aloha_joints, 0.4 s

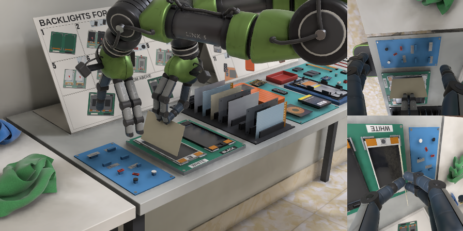R joints -46 22 58 -10 -91 -43, 434 177 892, 0 42 -91, 0 91 42, 0, tips 0 -8 144, 12 5 146, -12 6 146. L joints 21 -12 105 22 -59 145, 431 319 933, -1 0 -100, 99 -15 -1, 126, tips 0 75 145, 12 -74 147, -12 -74 147. Torso joints 812. Base. Camera -379 924 1366, 67 -63 -39, -68 -73 3
[0.368, -0.216, 1.835, 0.379, -1.026, 2.526, 1.00, 0.000, 0.075, 0.145, 0.012, -0.074, 0.147, -0.012, -0.074, 0.147, -0.806, 0.390, 1.007, -0.179, -1.585, -0.748, 0.00, 0.000, -0.008, 0.144, 0.012, 0.005, 0.146, -0.012, 0.006, 0.146, 0.812, 0.000, 0.000, 0.000]

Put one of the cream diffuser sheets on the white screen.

[0.368, -0.216, 1.835, 0.379, -1.026, 2.525, 1.00, 0.000, 0.075, 0.145, 0.012, -0.074, 0.147, -0.012, -0.074, 0.147, -0.818, 0.371, 1.026, -0.189, -1.574, -0.704, 0.00, 0.000, 0.000, 0.140, 0.012, -0.002, 0.143, -0.012, -0.001, 0.143, 0.812, 0.000, 0.000, 0.000]
